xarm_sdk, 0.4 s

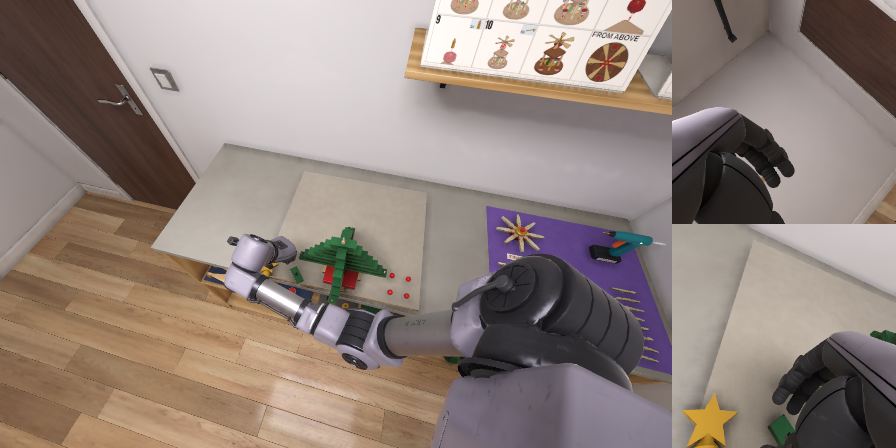R 531 -273 126, 11 18 -98, -8 -98 -19, 36, tips 15 21 124, 23 72 126, 5 72 125, -11 40 66, -27 38 59. L 478 295 345, 69 8 -72, -73 12 -68, 42, tips 15 -18 124, 23 -76 125, 5 -75 125, -13 -76 122, -34 -76 109. Base. Head -60 58. Camera 194 -60 894, 27 -46 -84, -87 -50 0
right.set_servo_cartesian([530.8, -273.2, 126.3, -168.9, -5.6, -5.6])
right.set_gripper_position(317)
right.move_thumb(15.3, 20.9, 124.4)
right.move_index(22.7, 71.8, 125.5)
right.move_middle(5.0, 71.8, 125.1)
right.move_ring(-11.3, 40.0, 66.0)
right.move_little(-27.1, 37.7, 59.4)
left.set_servo_cartesian([478.1, 295.0, 344.8, -137.0, 8.3, -92.0])
left.set_gripper_position(375)
left.move_thumb(15.2, -18.1, 124.2)
left.move_index(23.1, -75.6, 125.2)
left.move_middle(5.0, -75.3, 125.1)
left.move_ring(-13.4, -76.3, 121.8)
left.move_little(-34.2, -76.5, 109.4)
base.move(0.0, 0.0, 0.0)
head.move(-60.2, 57.6)

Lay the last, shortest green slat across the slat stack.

right.set_servo_cartesian([520.9, -263.0, 123.9, -174.6, -2.2, -21.3])
right.set_gripper_position(322)
right.move_thumb(15.2, 21.0, 124.5)
right.move_index(23.0, 72.6, 125.6)
right.move_middle(5.0, 72.5, 125.1)
right.move_ring(-11.4, 40.4, 65.8)
right.move_little(-27.1, 37.7, 59.5)
left.set_servo_cartesian([477.8, 295.0, 344.5, -137.0, 8.3, -92.0])
left.set_gripper_position(374)
left.move_thumb(15.3, -18.0, 124.2)
left.move_index(22.9, -75.2, 125.2)
left.move_middle(5.0, -74.8, 125.3)
left.move_ring(-13.7, -76.0, 121.7)
left.move_little(-34.4, -76.3, 109.5)
base.move(0.0, 0.1, 0.0)
